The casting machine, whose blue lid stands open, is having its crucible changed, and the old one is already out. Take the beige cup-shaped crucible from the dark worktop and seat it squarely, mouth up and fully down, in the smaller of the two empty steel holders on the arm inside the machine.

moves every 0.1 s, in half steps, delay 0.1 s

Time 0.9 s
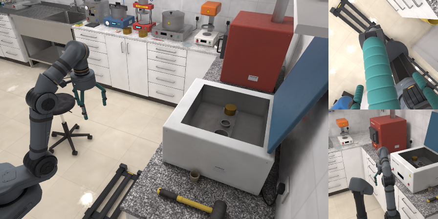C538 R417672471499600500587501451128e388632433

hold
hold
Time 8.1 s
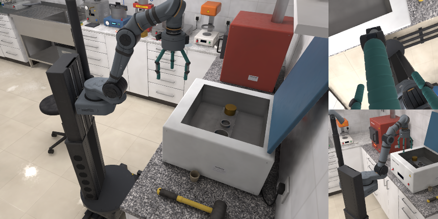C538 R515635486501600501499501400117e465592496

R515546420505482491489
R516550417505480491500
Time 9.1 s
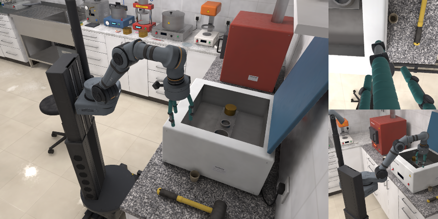C538 R523662443514598512536507407074e466601469

R520562429505470487490
R520566433503478488500
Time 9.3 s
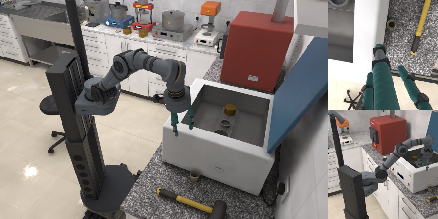C538 R525671433517597518549507413061e469609458

R520572440500486491500
R520580449499490494500
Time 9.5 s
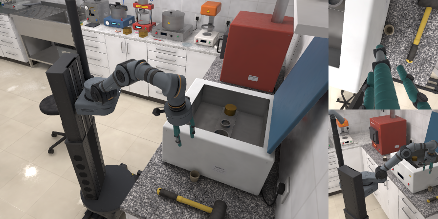C538 R527676428519596519553506416060e470613455

R522586459500494496500
R521580475499496498500
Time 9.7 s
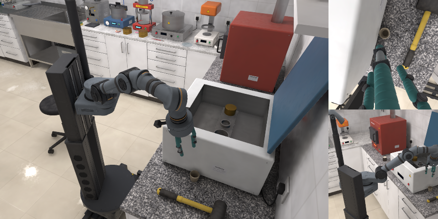C538 R530688422520596521557506418060e474622448

R519570489499498498500
R513554500498498496500
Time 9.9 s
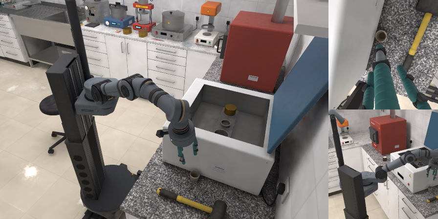C538 R532696421519596521558506419060e476626447

R508538503e496508495
R505518502
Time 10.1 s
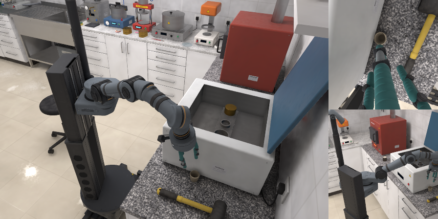C538 R533700421520596521558505419060e475627447

hold
hold
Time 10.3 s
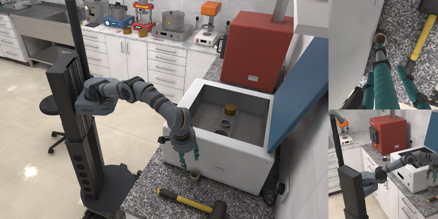C538 R533701421520596520558505419060e475627447

R501500502
hold
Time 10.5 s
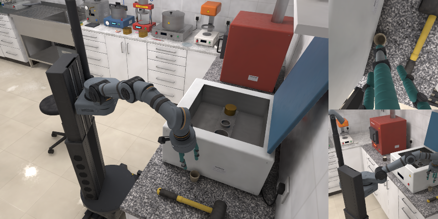C538 R533701421521596520558505419060e475627447

R502504499
R511522499504498500500
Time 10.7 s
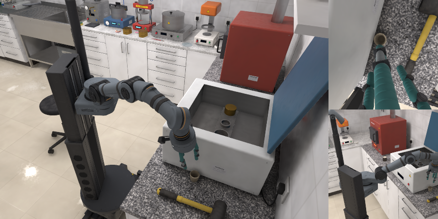C538 R533701421521596520558505419060e475627447

R521546503507498501500
R531572505508498503500
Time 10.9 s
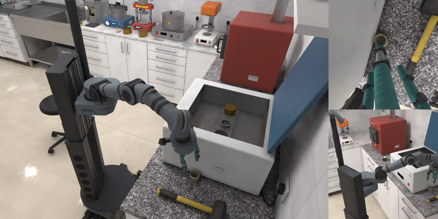C538 R535706421520595523559507420060e478633445

R535584508508498503500
R529580511
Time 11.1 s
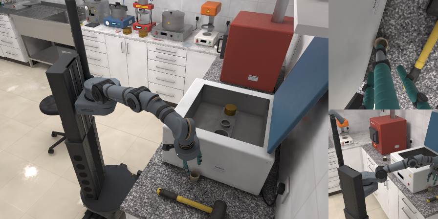C538 R539715423518595527560511420060e483643444

R521568512
R513550509
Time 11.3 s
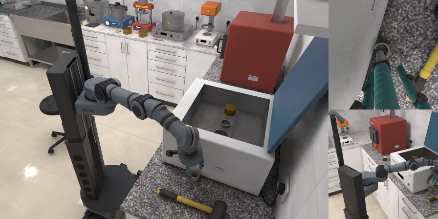C538 R541723424518594527560512421060e485648445

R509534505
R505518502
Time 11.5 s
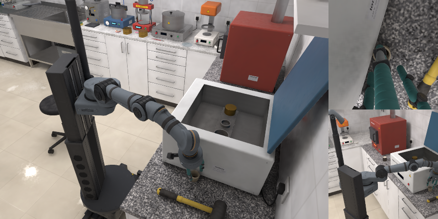C538 R542726425518595527560511421060e486649445

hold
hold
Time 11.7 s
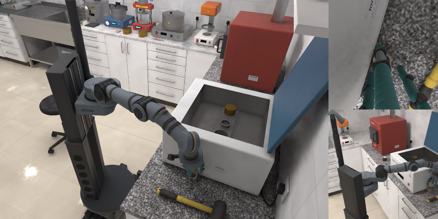C538 R542728425518595527560511420060e486650445

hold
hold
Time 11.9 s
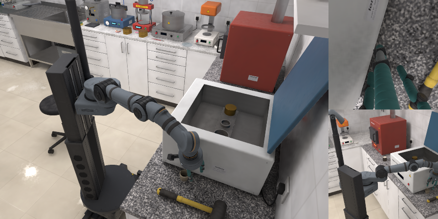C538 R542728425519595527559511420060e486650445

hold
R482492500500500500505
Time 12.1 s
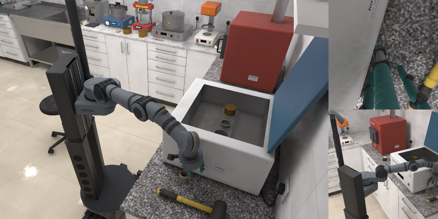C538 R542728425519595527559511420060e486650445

R461486501
R448486502e453450489
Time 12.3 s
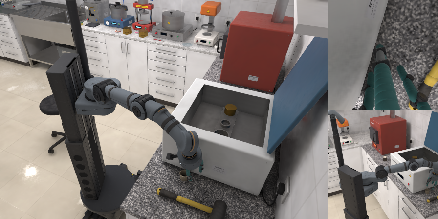C538 R540727425518595527560511420061e485647445

R448492507e455458493
R466504507503500501500e473470499
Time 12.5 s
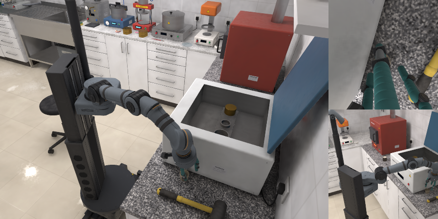C538 R532726425519595526559510420065e477639444

R485514509e493490499
R497514508501500502500e498502501
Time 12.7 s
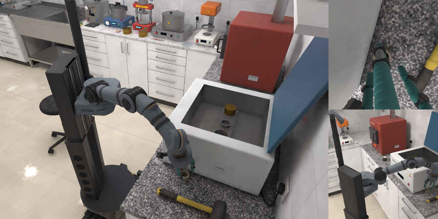C538 R530727427519594527559511420065e476637443

hold
hold
